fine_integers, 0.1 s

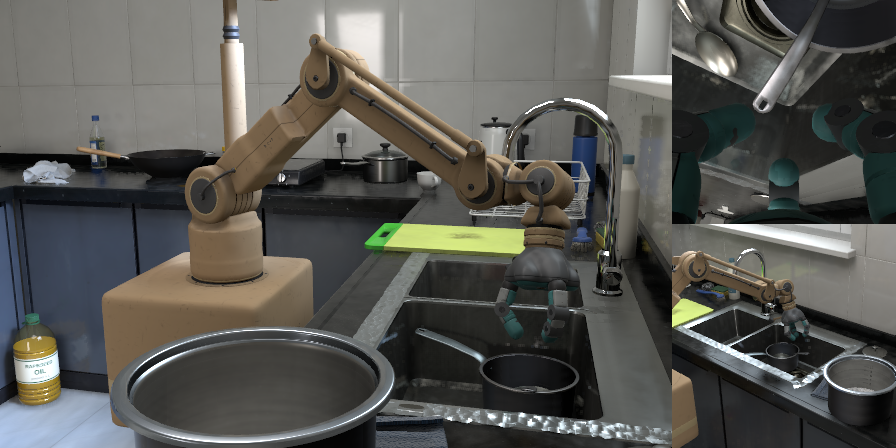R 665 -296 188, -2 -37 -93, 100 -4 0, 42, tips 0 -32 120, 27 16 119, -27 16 120. Camera 652 -1364 569, -26 94 -21, 96 27 -2
66514,-29649,18810,20542,19803,-4004,4212,0,-3158,11961,2714,1567,11940,-2725,1573,11987

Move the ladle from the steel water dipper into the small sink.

66497,-29724,18645,20535,19810,-4002,4234,0,-3115,12014,2762,1579,11999,-2762,1579,12000
